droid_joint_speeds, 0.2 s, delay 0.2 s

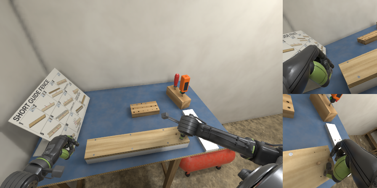R joints -5 59 -16 122 16 -94 95, 359 -420 854, 0 0 -100, 48 -88 0, 10, tips 17 29 106, 18 64 108, 7 44 69, -10 41 60, -22 39 54. L joints 15 30 -30 109 31 -38 23, 507 73 908, 30 -47 -83, -85 26 -46, 0, tips 21 -44 80, 17 -48 124, 6 -44 75, -10 -40 66, -22 -38 59. Torso joints 468. Base. Camera 98 -40 1449, 69 -35 -63, -45 -89 0

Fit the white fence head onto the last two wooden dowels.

[0.09, 0.18, 0.11, 0.19, 0.26, -0.19, 0.02, 0.91, 0.000, 0.000, 0.000, 0.000, 0.000, 0.000, 0.001, -0.001, 0.006, 0.000, 0.003, 0.007, 0.000, 0.000, 0.009, 0.00, 0.00, 0.00, 0.00, 0.00, 0.00, 0.00, 1.00, 0.000, 0.000, 0.000, 0.000, 0.000, 0.000, 0.000, 0.000, 0.000, 0.000, 0.000, 0.000, 0.000, 0.000, 0.000, 0.000, 0.000, 0.000, 0.00]
